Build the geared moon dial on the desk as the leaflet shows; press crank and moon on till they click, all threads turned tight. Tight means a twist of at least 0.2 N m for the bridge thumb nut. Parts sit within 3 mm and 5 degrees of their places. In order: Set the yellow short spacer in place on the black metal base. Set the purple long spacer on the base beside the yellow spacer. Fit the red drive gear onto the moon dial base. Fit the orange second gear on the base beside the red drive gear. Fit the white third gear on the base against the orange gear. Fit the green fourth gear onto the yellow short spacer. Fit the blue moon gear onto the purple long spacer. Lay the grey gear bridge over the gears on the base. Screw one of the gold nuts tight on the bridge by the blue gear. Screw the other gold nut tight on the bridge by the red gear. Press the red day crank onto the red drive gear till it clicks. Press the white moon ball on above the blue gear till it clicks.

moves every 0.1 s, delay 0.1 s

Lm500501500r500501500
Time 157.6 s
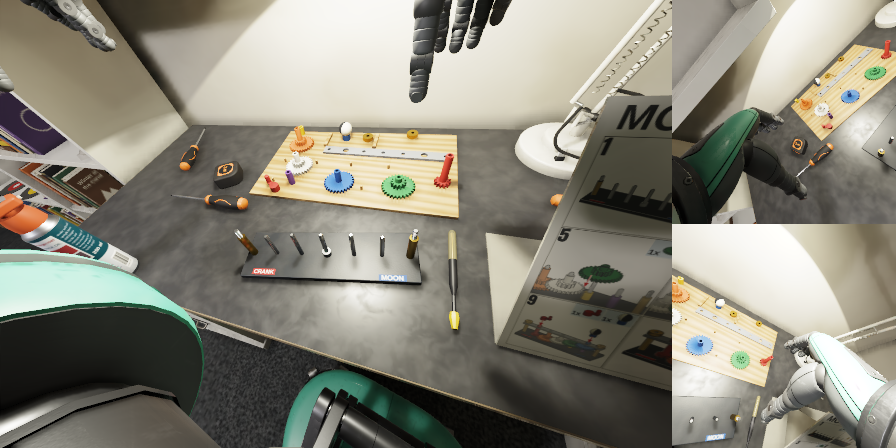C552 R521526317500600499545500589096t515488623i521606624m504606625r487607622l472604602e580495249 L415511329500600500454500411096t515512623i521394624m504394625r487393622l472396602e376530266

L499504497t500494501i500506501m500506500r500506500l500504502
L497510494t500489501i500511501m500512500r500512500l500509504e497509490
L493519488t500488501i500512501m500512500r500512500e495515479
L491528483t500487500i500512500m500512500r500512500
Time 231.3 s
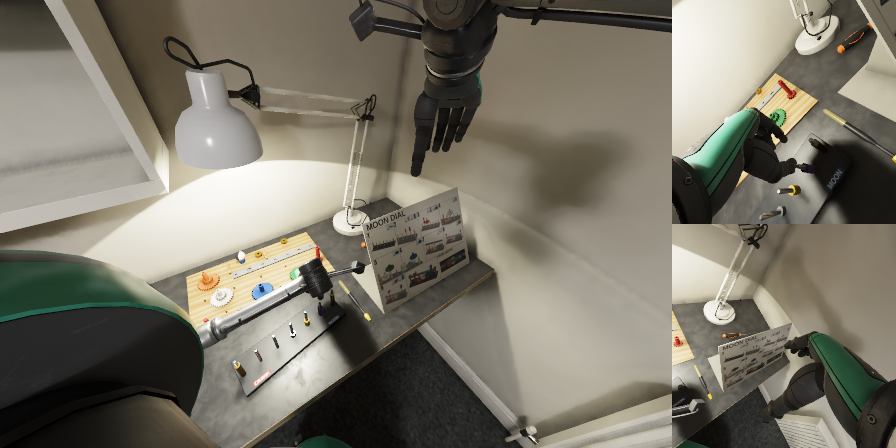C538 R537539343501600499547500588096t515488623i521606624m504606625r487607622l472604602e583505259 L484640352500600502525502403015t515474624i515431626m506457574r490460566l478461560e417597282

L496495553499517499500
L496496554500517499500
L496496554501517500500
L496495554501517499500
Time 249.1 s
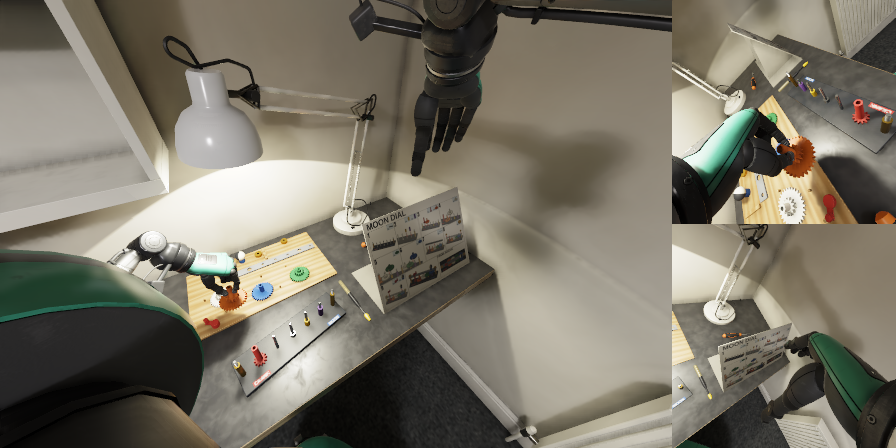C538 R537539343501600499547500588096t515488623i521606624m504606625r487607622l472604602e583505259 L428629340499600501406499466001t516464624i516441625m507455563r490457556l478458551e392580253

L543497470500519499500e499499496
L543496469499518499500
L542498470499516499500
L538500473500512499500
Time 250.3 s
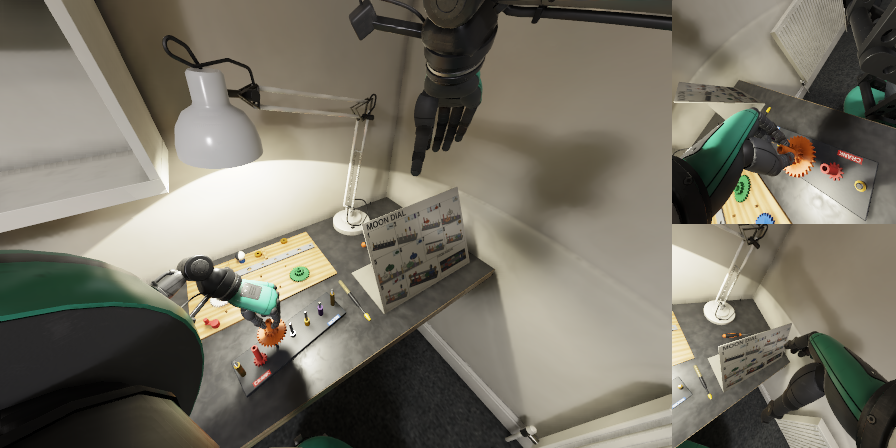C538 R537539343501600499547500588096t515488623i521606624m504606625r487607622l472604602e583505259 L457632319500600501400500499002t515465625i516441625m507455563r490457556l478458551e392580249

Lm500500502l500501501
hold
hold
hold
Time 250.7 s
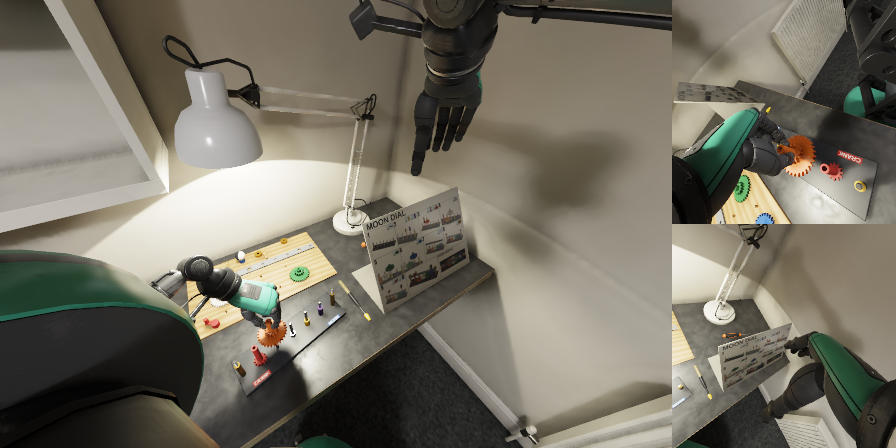C538 R537539343501600499547500588096t515488623i521606624m504606625r487607622l472604602e583505259 L457632319500600501400500499001t515465625i516441625m507456566r490458558l478460553e392580249

L499500500
L499502499500498500500
L499504499501496499500
L500504498501494499500
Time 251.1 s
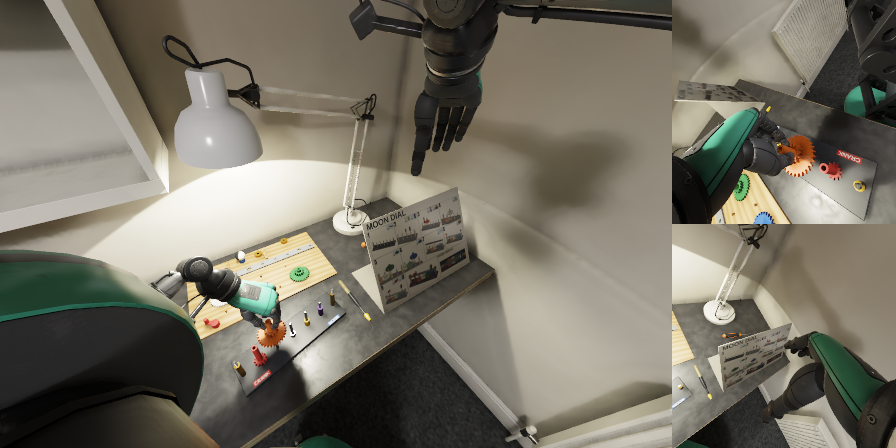C538 R537539343501600499547500588096t515488623i521606624m504606625r487607622l472604602e583505259 L456633319500600501400500497001t515464625i516441625m507455566r490458558l478460553e392580248

L499504499501494499500
L499504499501495499500
L500504499501497499500
L500504499
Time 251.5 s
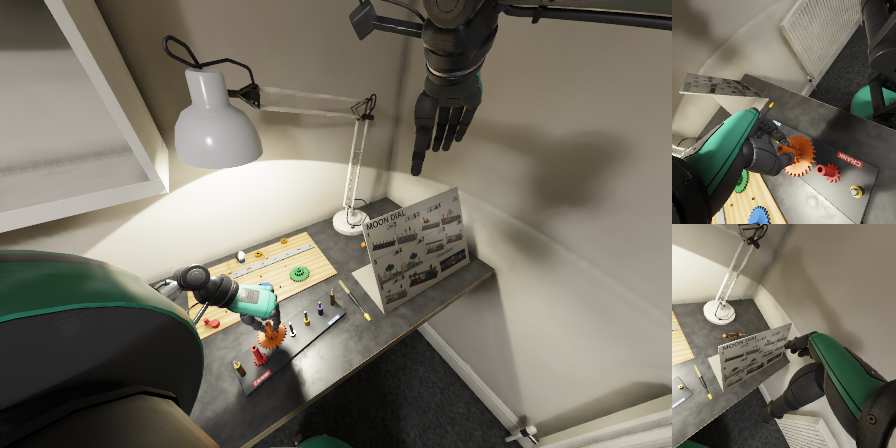C538 R537539343501600499547500588096t515488623i521606624m504606625r487607622l472604602e583505259 L456635319502600502401502490001t515464625i516441625m507455566r490458558l478460553e393581244

L500504500
L500504500
L500503500
L500503500
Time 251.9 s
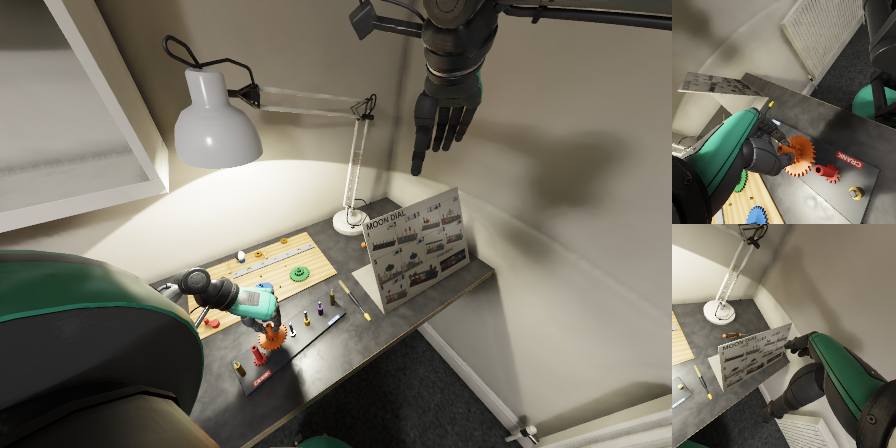C538 R537539343501600499547500588096t515488623i521606624m504606625r487607622l472604602e583505259 L456636319502600502401503489001t515464625i516441625m507455566r490458558l478460553e394582243

L500503500
hold
hold
hold
L500506499
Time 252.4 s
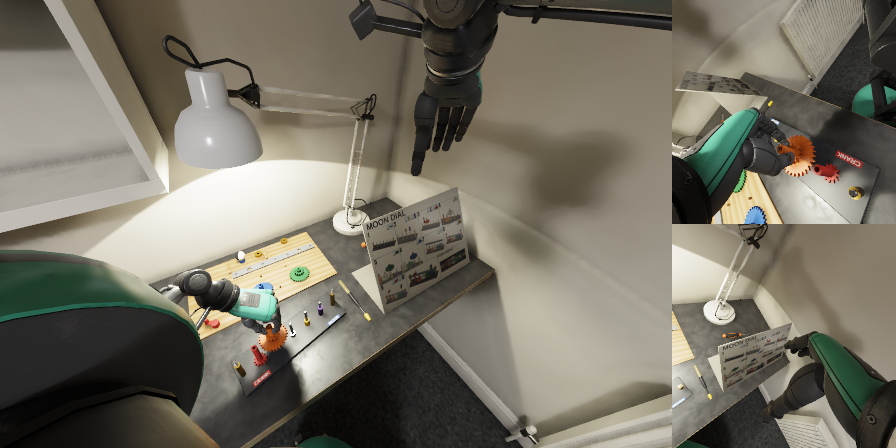C538 R537539343501600499547500588096t515488623i521606624m504606625r487607622l472604602e583505259 L456637319502600502401503489001t515464625i516441625m507455566r490458558l478460553e394582243

L501514499
L501522499500499500500
L501525499
L500522499t502494498
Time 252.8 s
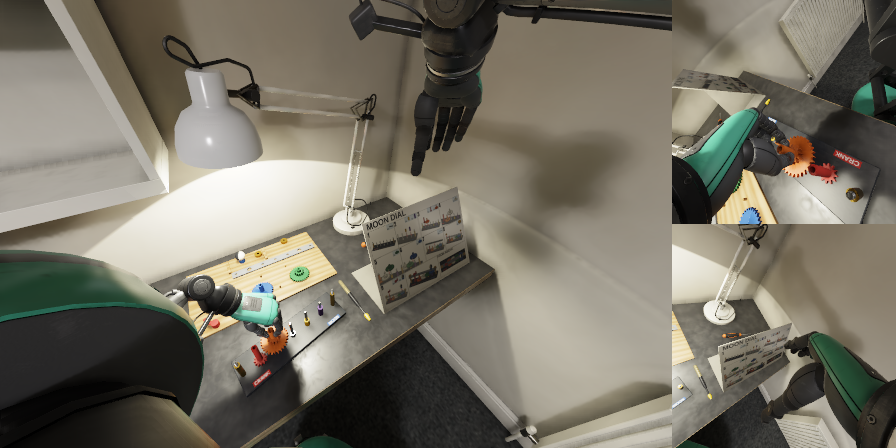C538 R537539343501600499547500588096t515488623i521606624m504606625r487607622l472604602e583505259 L456643319502600502401503489001t515464625i516441625m507455566r490458558l478460553e395583243

L500517500t502493498i501507498m500500499
L500513500t501495498i500506498r500499499l501499499
L501510500t500496499i500505499l501499500
hold
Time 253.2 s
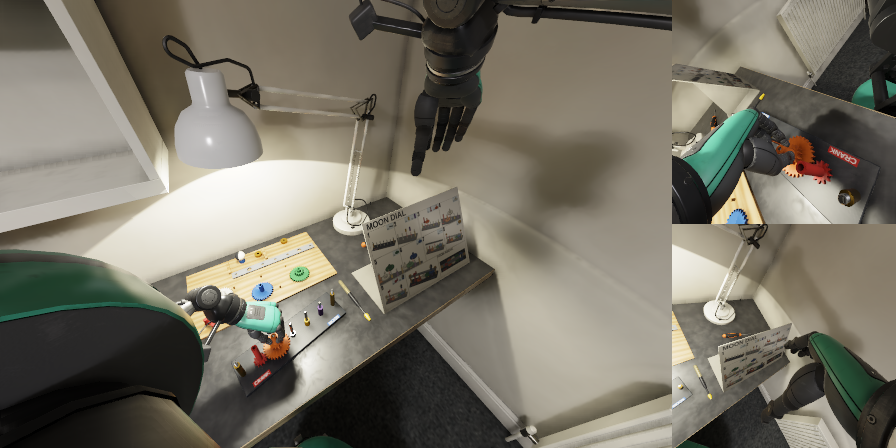C538 R537539343501600499547500588096t515488623i521606624m504606625r487607622l472604602e583505259 L456651319502600502401503489000t516463624i516441625m507455565r490458558l478459553e397585244

L500501500m499500501r500500501l500500501
hold
hold
Lt500496499i501504499
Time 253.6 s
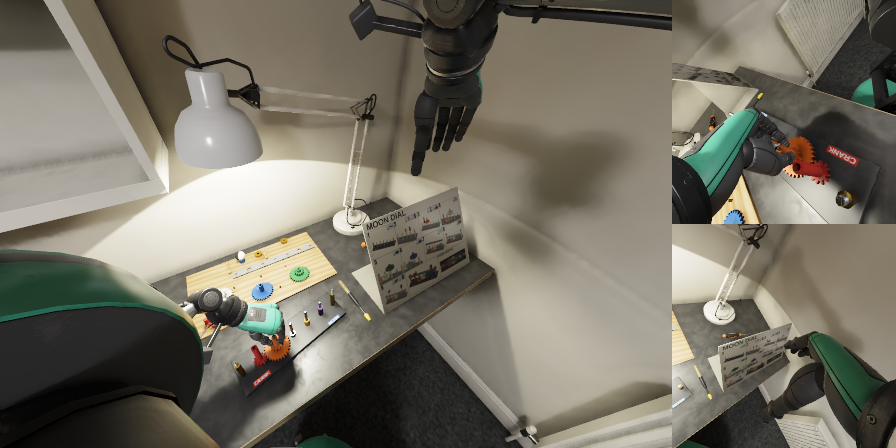C538 R537539343501600499547500588096t515488623i521606624m504606625r487607622l472604602e583505259 L456652319502600502401503489000t516464624i516441625m506456565r490458559l478459553e397585244

Lt500499500i500501500
L500499500t500501500i500499500
Lt500501500i500499500
L500499500t500502500i500498500
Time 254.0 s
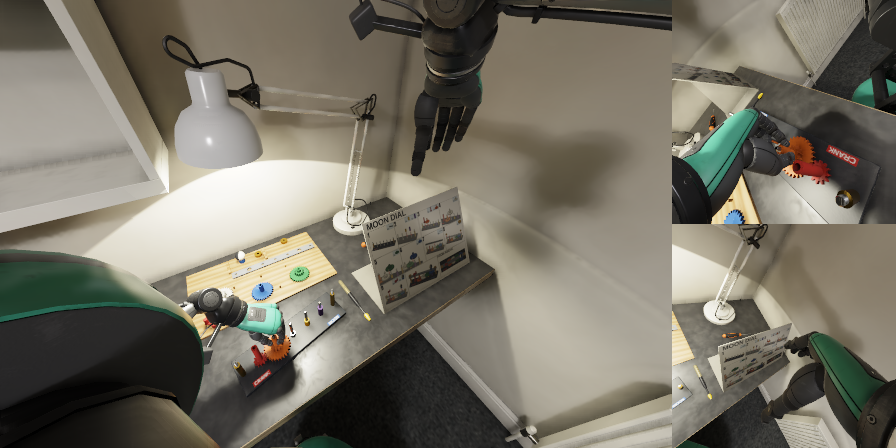C538 R537539343501600499547500588096t515488623i521606624m504606625r487607622l472604602e583505259 L456652319502600503401503489001t516464625i516441626m506456566r490458559l478459553e397585244

Lt500503500i499497500
Lt500506500i499494500m500500501r500500501l500500501
Lt500508500i500494500m500501503r500502503l501502503
Li500495500m500501505r500501504l500501504
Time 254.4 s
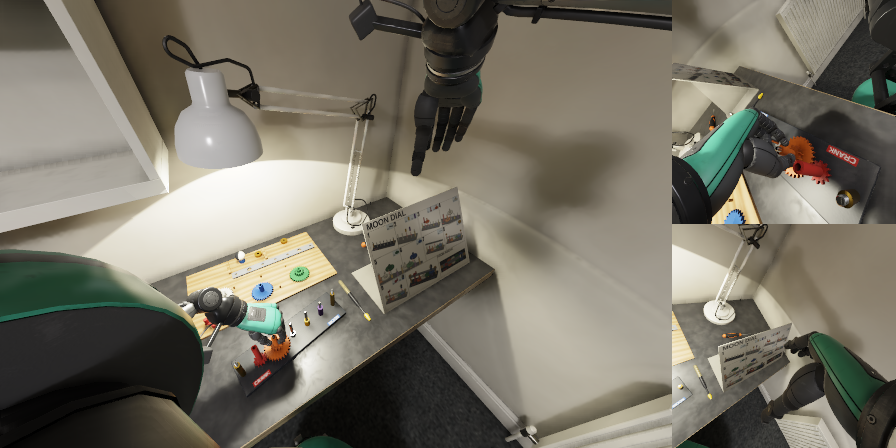C538 R537539343501600499547500588096t515488623i521606624m504606625r487607622l472604602e583505259 L456652319502600502401503489007t516468625i515437625m506455566r490458559l478459554e397585244

Lm500501505r500501504
Lt499501500m500500505r500501503l500500502
Lm500500502r500501503
Lm500500502r500500502l501500501
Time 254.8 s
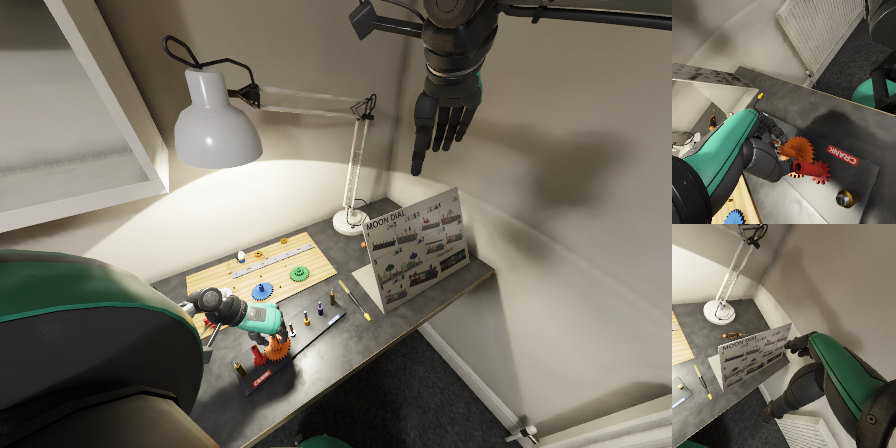C538 R537539343501600499547500588096t515488623i521606624m504606625r487607622l472604602e583505259 L456652319502600502401503489015t515474625i515432626m506457572r490459564l478460558e397585244

Ll501500501
L500498500
L500492500l500501501
L499485500500499500500
L495477503500498500500
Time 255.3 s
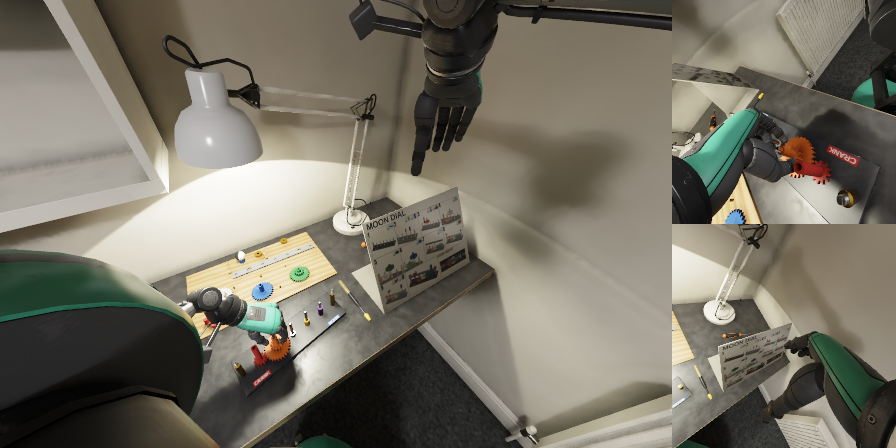C538 R537539343501600499547500588096t515488623i521606624m504606625r487607622l472604602e583505259 L456650319502600502401503489015t515474625i515432626m506457574r490460566l479460559e397585244

L489473508500496500500
L478475517499492500500
L467481525499488500500
L459489530499484500500
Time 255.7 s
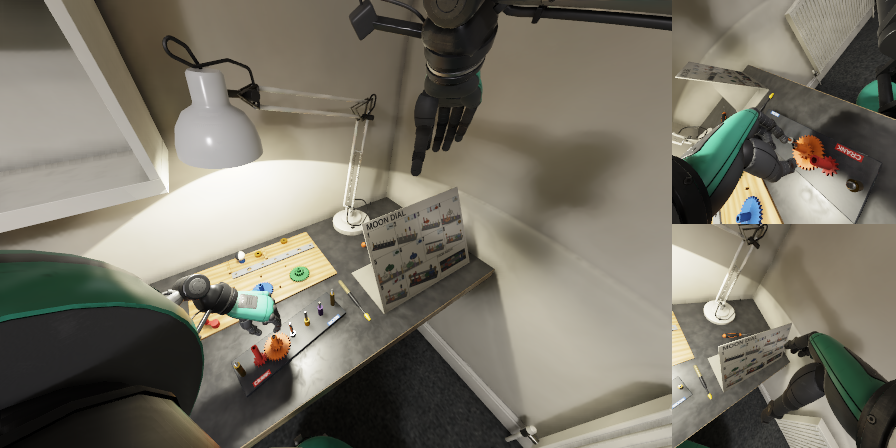C538 R537539343501600499547500588096t515488623i521606624m504606625r487607622l472604602e583505259 L452641322502600502402503482015t515474625i515432626m506457574r490460566l478461559e395582243

L456495532499483500500
L454498534499483501500
L455500534499483501500
L457500533500484501500
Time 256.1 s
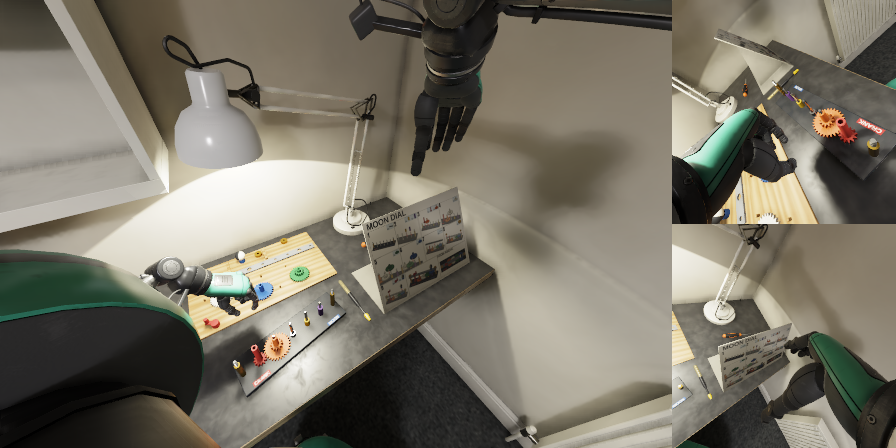C538 R537539343501600499547500588096t515488623i521606624m504606625r487607622l472604602e583505259 L434637335502600501408502460015t515474625i515432626m506457574r490460566l478461559e394583246

L458501531500484501500
L458501531499484501500
L458501532499485501500
L460505531500487501500
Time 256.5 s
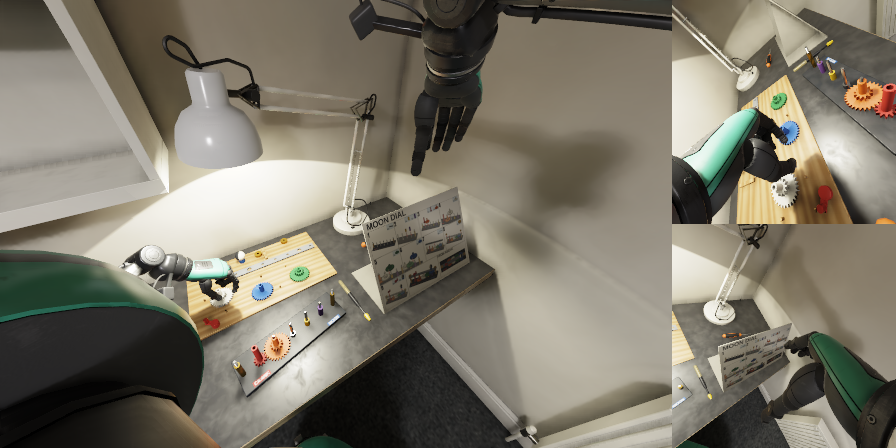C538 R537539343501600499547500588096t515488623i521606624m504606625r487607622l472604602e583505259 L416638349501600500420501440015t515474625i515432626m506457574r490460566l478461559e394583253

L465510527500489501500
L475517519500493501500
L485520511500497501500
L494517505
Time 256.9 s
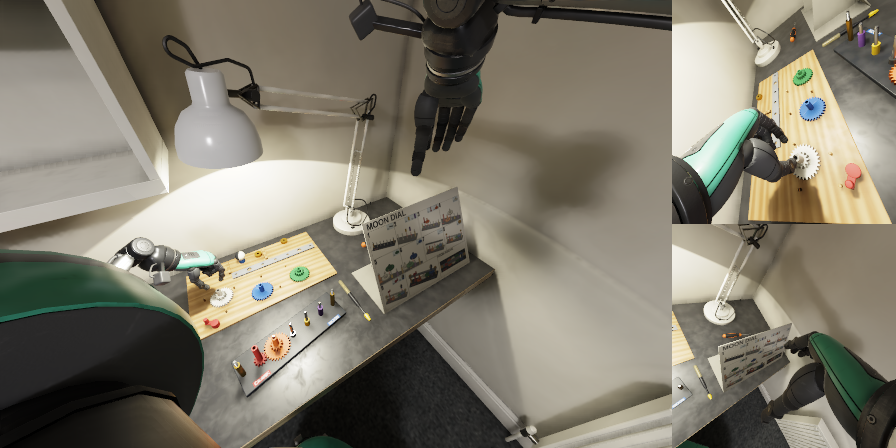C538 R537539343501600499547500588096t515488623i521606624m504606625r487607622l472604602e583505259 L403640359501600500430501429015t515474625i515432626m506457574r490460566l478461559e394583262

L498509502
L500504500
hold
hold
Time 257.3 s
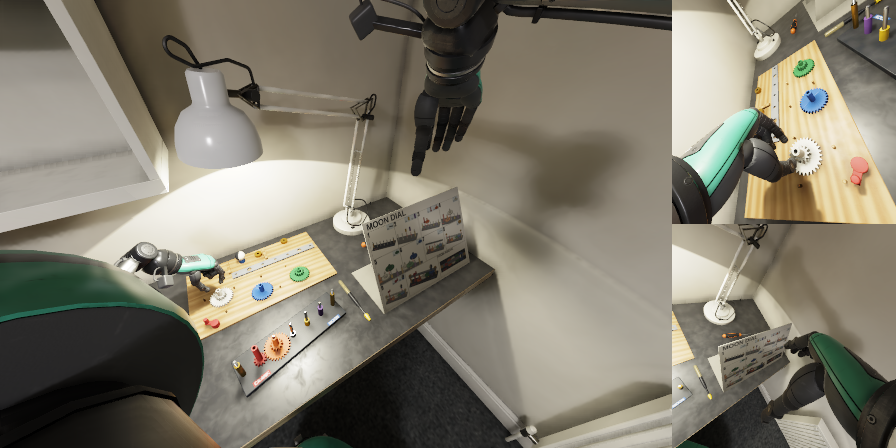C538 R537539343501600499547500588096t515488623i521606624m504606625r487607622l472604602e583505259 L400646361501600500431500428015t515474625i515432626m506457574r490460566l478461559e396584265

hold
hold
L502505499e499498500
L503510499
L502514500500500501500
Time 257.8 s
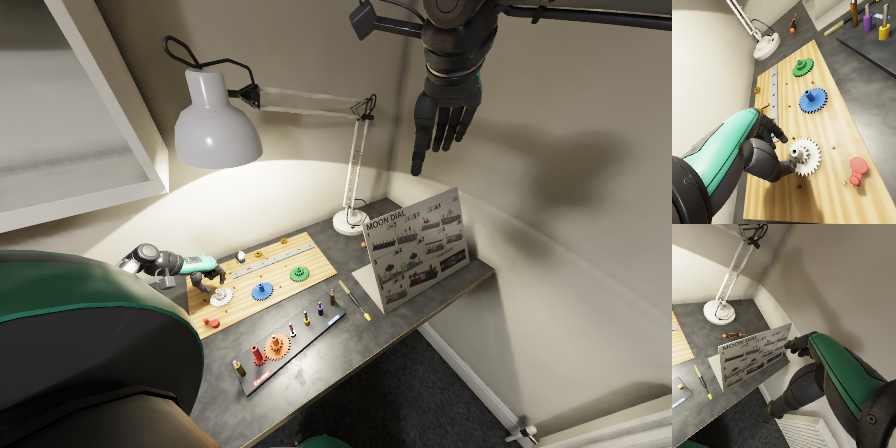C538 R537539343501600499547500588096t515488623i521606624m504606625r487607622l472604602e583505259 L401647361501600500431500428015t515474625i515432626m506457574r490460566l478461559e396584265

L501516500t500496500i499503500
L501514500t500494500i500505500
L501511499t500494500i500505500
L500505500t500495500i500506500
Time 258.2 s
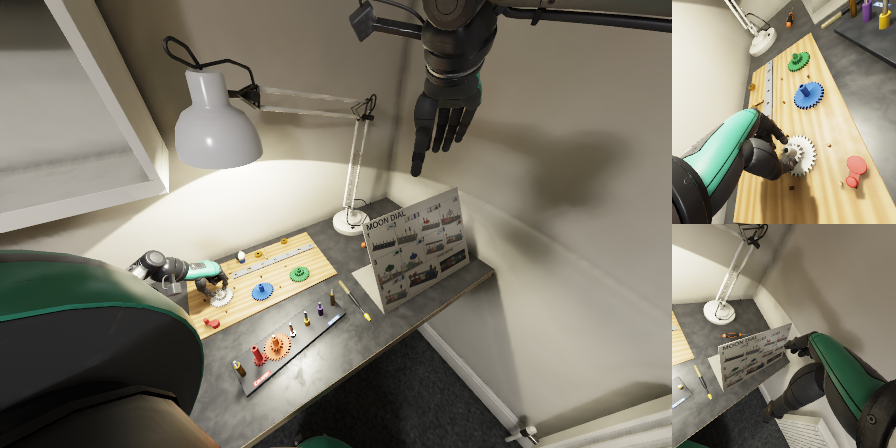C538 R537539343501600499547500588096t515488623i521606624m504606625r487607622l472604602e583505259 L401654361500600500431500428009t515470625i515435626m506457574r490460566l478461559e397586266

Lt500495500i500506500
Lt500495500i501506500
Lt500498499i500503499
Lt501493498i501507498m500500499r500500499l501500499
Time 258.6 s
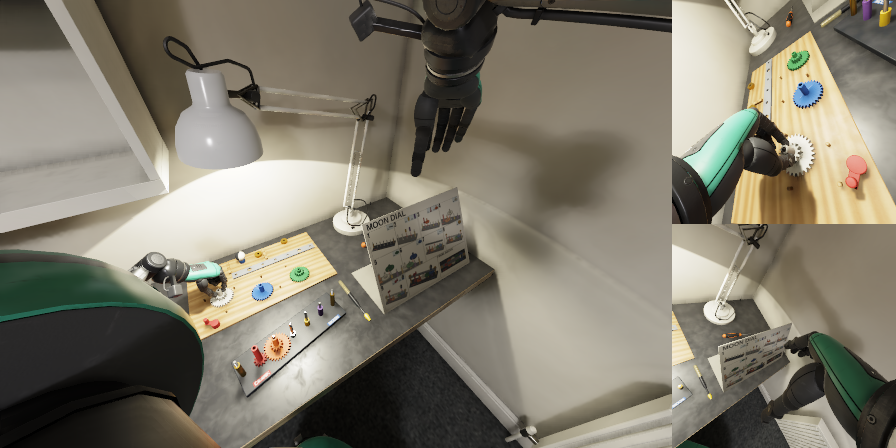C538 R537539343501600499547500588096t515488623i521606624m504606625r487607622l472604602e583505259 L401655361500600500431500428003t515467625i516440626m506457574r490460566l478461559e398586266

Lt501488496i502511496m500500497r500500497l501500497
Lt501486495i502513495
Lm500500497r500500497l501500497
Lt501486496i502513496m500500497r500500497l501499497
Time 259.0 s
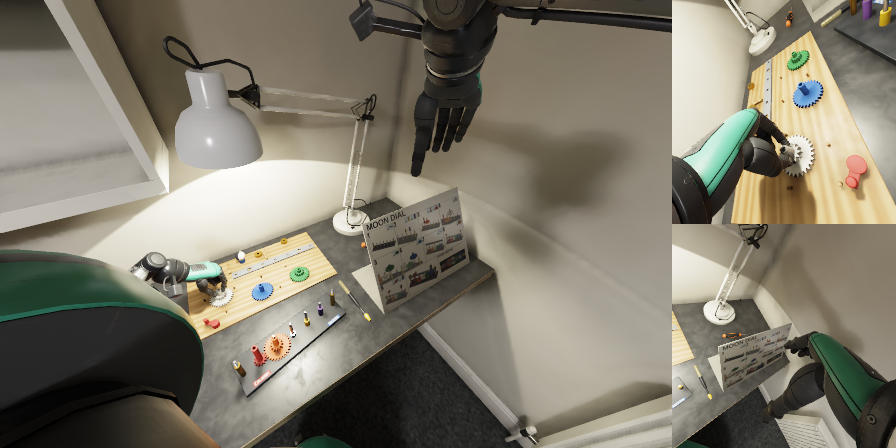C538 R537539343501600499547500588096t515488623i521606624m504606625r487607622l472604602e583505259 L401655361500600500431500428001t515465624i516441625m506457571r490460563l479461557e398586266

Lt501490497i501509497m500500497
L500499500t501494499i501506499m500500497r500500497l500500498
L500493500i501506498m500500497r500499498l500499498
L500486500
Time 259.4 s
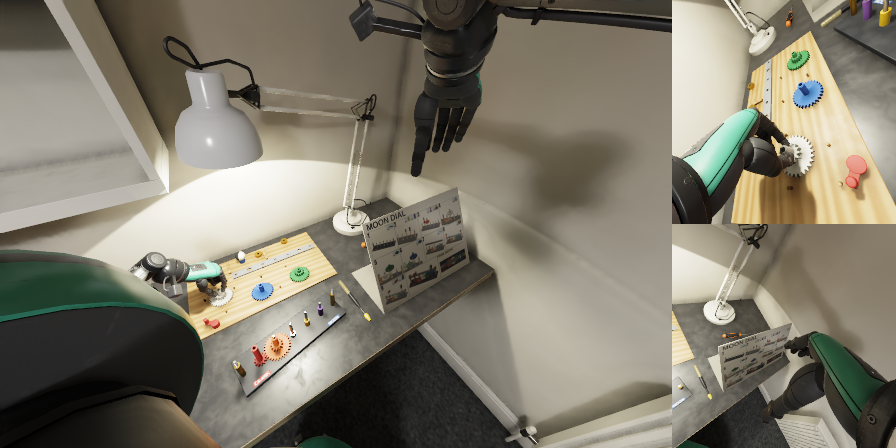C538 R537539343501600499547500588096t515488623i521606624m504606625r487607622l472604602e583505259 L401655361500600500431500428002t515465625i516441626m506456568r490460560l479460554e398586266

L500479499500499500500t501493498m500499498l500499500
L501473498500497500500
L504465494500492500500
L508461490500487500500i501507498r500499500
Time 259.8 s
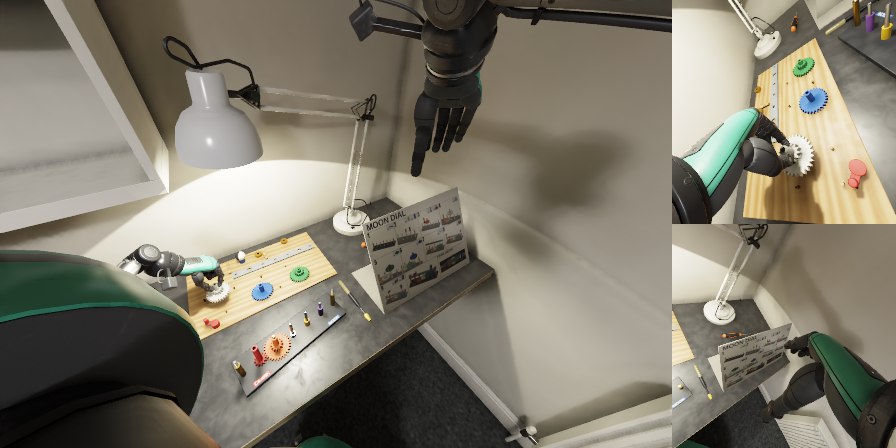C538 R537539343501600499547501588096t515488623i521606624m504606625r487607622l472604602e583505259 L401647361500600500432500427002t515465625i516441625m506455566r490459559l479459553e395584264

L513465484500483500500t501491497i501508497r499499499
L516473479500482500500t502490497i502510497m500500499r499499498l500500499
L520483474500482499500t502489497i502511497m500500498l500499498
L523490471500481499500t502488496i502512496r500499498
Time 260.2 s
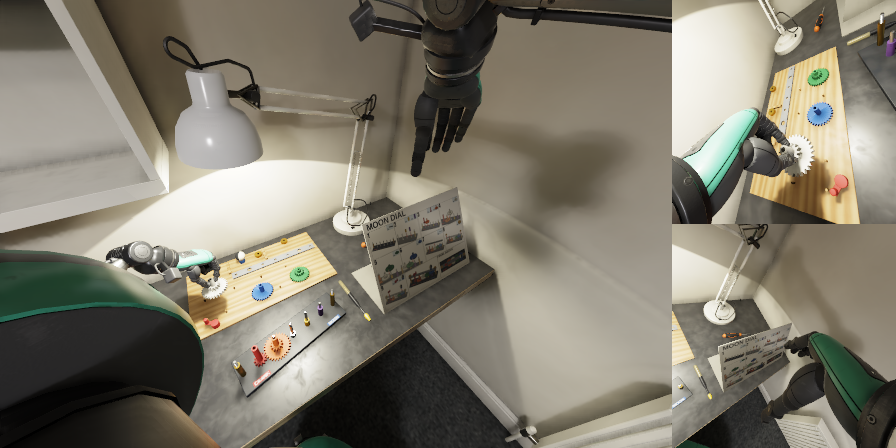C538 R537539343501600499547501588096t515488623i521606624m504606625r487607622l472604602e583505259 L407632353499600500452500412002t515465624i516441625m506455565r490458558l478459553e393582251

L525496471499481500500t502487496i502513496m500500498
L528499474499481500500r500499499
L532500478499481500500
L535500482500481500500i501513495
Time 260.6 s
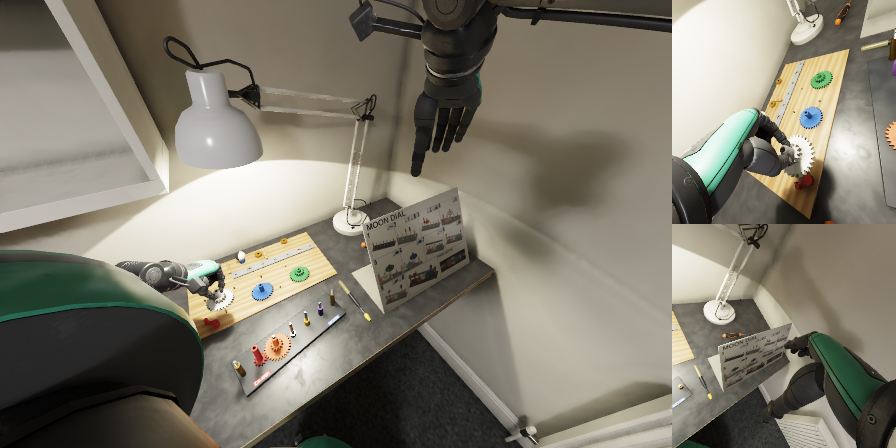C538 R537539343501600499547501588096t515488623i521606624m504606625r487607622l472604602e583505259 L418631342500600500478500403001t515465624i517442626m506455563r490457556l478458551e399585236

L537500489500482500500
L539500495500482500500
L540500502499481500500
L540500507499481500500
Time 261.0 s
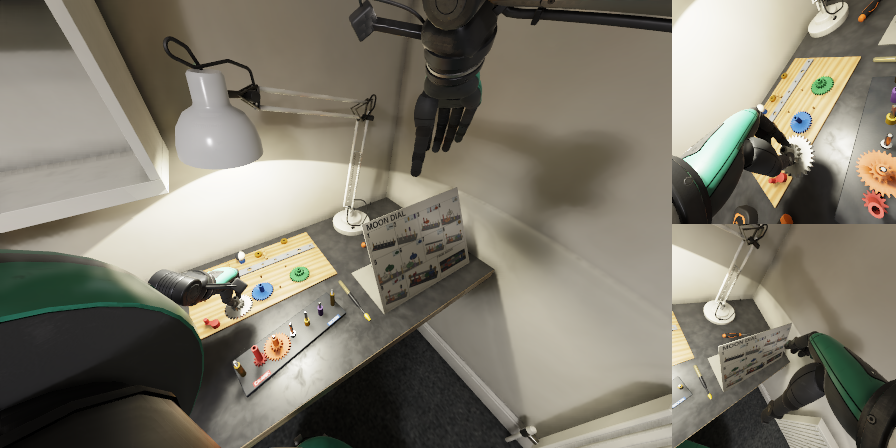C538 R537539343501600499547500588096t515488623i521606624m504606625r487607622l472604602e583505259 L433631338500600500504500400001t515465624i516442625m506455563r490457556l478458551e410593231

L541499508500481500500e529524522
L541499506500481500500e521518525
L541499500500482500500e516513524
L539499493500483501500e513510521
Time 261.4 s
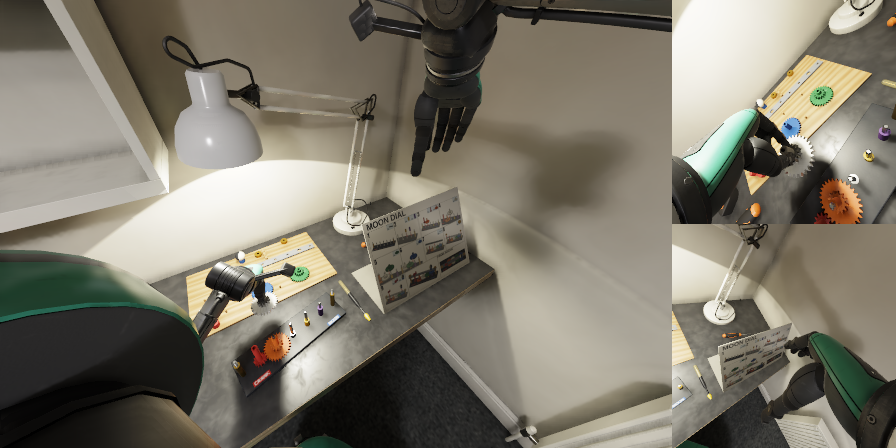C538 R537539343501600499547500588096t515488623i521606624m504606625r487607622l472604602e583505259 L450631340501600500531500405001t515465624i516442625m506455563r490457556l478458551e421602239

L535500483500485501500e514507509
L530500476500487500500e509503501
L523503474e499499497
L516506478e494497495
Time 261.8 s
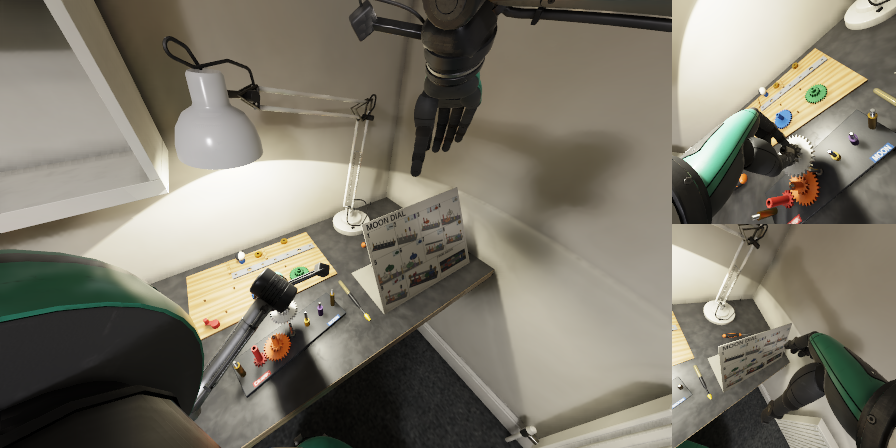C538 R537539343501600499547500588096t515488623i521606624m504606625r487607622l472604602e583505259 L463631333500600501550501413001t515465624i516442625m506455563r490457556l478458551e426605243

L509507486499500500500e497498495
L504505494t502490497i501508497e500499497
L501504499t502494498i501505498m500500501
Lm500500502r500501501l500501501
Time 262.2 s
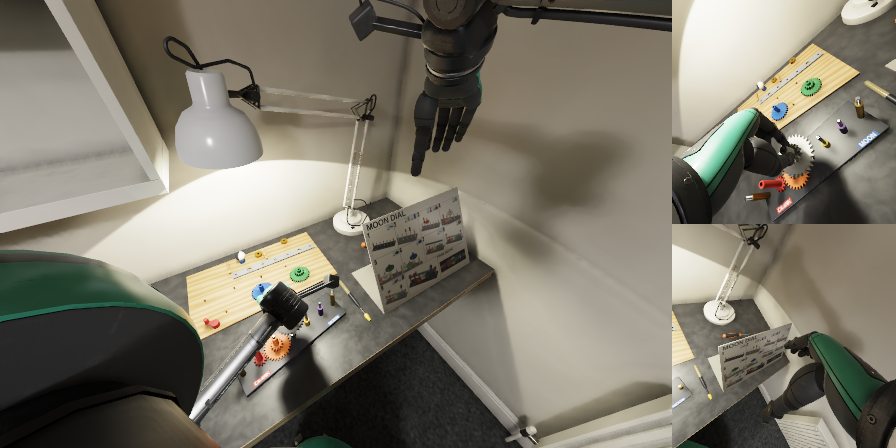C538 R537539343501600499547500588096t515488623i521606624m504606625r487607622l472604602e583505259 L467634328500600501550501414002t516465624i516441625m506455563r490457556l478458551e425604242

Lt501494498
Lm500500502r500501502
hold
L500499500
hold
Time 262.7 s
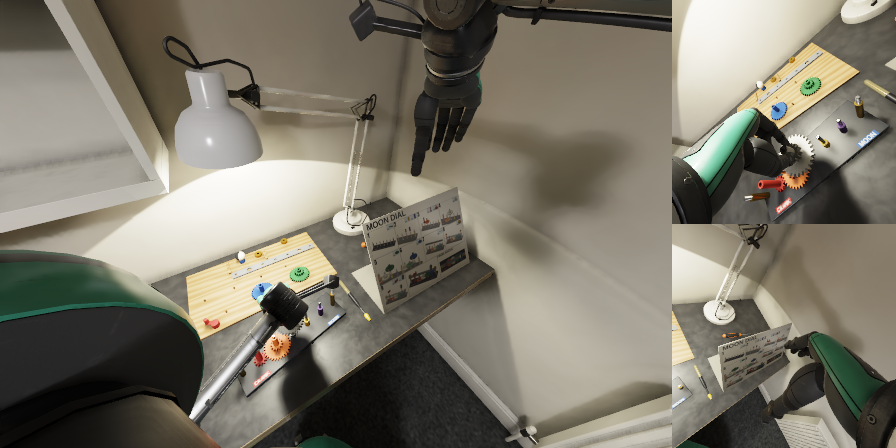C538 R537539343501600499547500588096t515488623i521606624m504606625r487607622l472604602e583505259 L467634328500600500550500414002t516465624i516441625m507455565r490458558l478459552e425604242

hold
L500500500500499500500
L500502500500497501500
L499504501501496501500
L499504501501495502500
L499505501501494502500t499494498l501500501
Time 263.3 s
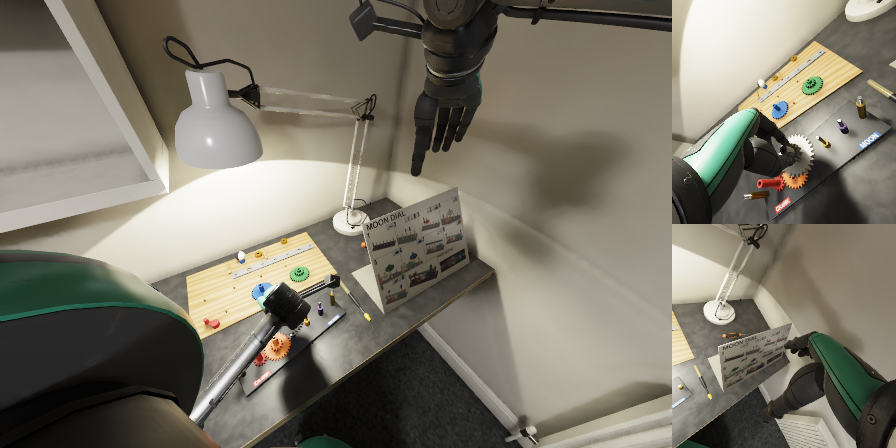C538 R537539343501600499547500588096t515488623i521606624m504606625r487607622l472604602e583505259 L466635328499600501553501415002t516465624i516441625m507455565r490458558l478459552e426605242

L500505501
L500504500
L500504500
L500504500
